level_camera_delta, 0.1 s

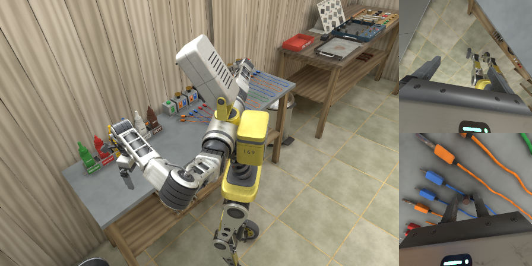R 108 1079 1610, 0 100 -1, 100 0 0, 36. L -292 734 646, 0 100 0, 29 0 96, 110. Base. Camera 1095, -6 65 76, 100 9 0

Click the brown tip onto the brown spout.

R500500500500500500464 L500500500 B500500500
